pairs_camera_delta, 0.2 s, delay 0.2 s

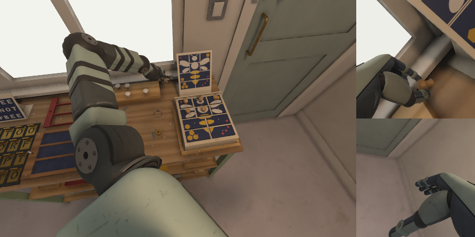R 520 247 266, 0 52 85, 73 -58 36, 81, tips 13 -10 103, 18 89 104, 3 90 105, -11 90 102. L -80 -223 863, 15 42 90, -3 91 -42, 10, tips 13 -23 104, 13 -54 106, 6 -37 55, -8 -35 50. Base. Head 47 58. Camera 715, 0 -52 -85

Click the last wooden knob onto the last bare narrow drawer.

R: position x=+0 y=+0 z=+0 rotation rx=+0.1 ry=+0.0 rz=+0.0 | L: position x=-17 y=+7 z=-14 rotation rx=+0.4 ry=-12.3 rz=+22.8 grip=-10 thumb thumb_x=+1 thumb_y=-9 thumb_z=-2 index index_x=+1 index_y=+8 index_z=-3 middle middle_x=+0 middle_y=+0 middle_z=+1 ring ring_x=+0 ring_y=+1 ring_z=+1 | base forward=+0 left=+0 turn_left=+0.0 | head pan=-0.1 tilt=+0.0
